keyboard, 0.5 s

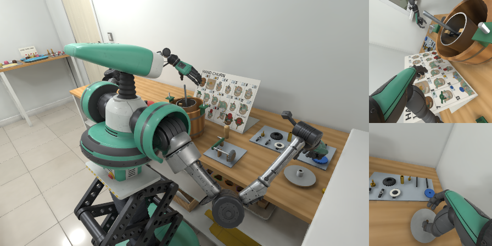R 407 556 617, -11 95 30, 94 1 35, 38, tips 15 20 124, 23 73 125, 6 74 125, -10 40 66, -22 39 59. L -4 445 1222, 33 89 31, -68 0 73, 96, tips 15 26 115, 21 -119 116, 4 -120 117, -13 -120 113, -27 -114 95. Base. Camera 669, -5 52 86, 100 9 0

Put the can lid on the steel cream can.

R> d5 f29 s10 i2 e2
